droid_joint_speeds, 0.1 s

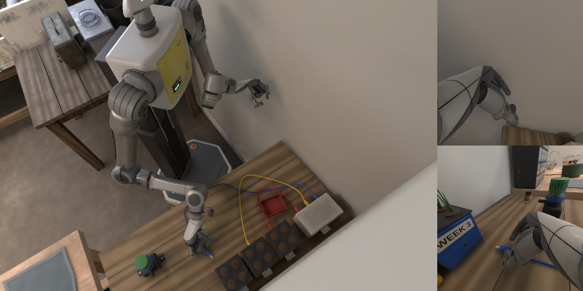R joints -19 20 -5 108 -34 -82 141, 381 -549 876, 56 -29 -78, -46 -89 0, 13, tips 16 30 122, 18 71 124, 7 47 80, -11 43 71. L joints 12 1 -59 129 -58 -111 118, 464 56 1145, 77 -28 -57, -34 -94 0, 13, tips 16 -30 122, 18 -71 123, 7 -47 80, -11 -43 71. Torso joints 882. Base. Camera 580 -657 2023, -23 45 -86, 94 32 -9

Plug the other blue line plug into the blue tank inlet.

[0.06, 0.01, -0.01, -0.19, 0.01, 0.16, 0.03, 0.93, 0.000, 0.000, 0.000, 0.000, 0.000, 0.000, 0.000, 0.000, 0.000, 0.000, 0.000, 0.000, 0.00, 0.00, 0.00, 0.00, 0.00, 0.00, 0.00, 0.88, 0.000, 0.000, 0.000, 0.000, 0.000, 0.000, 0.000, 0.000, 0.000, 0.000, 0.000, 0.000, 0.000, 0.000, 0.000, 0.00]
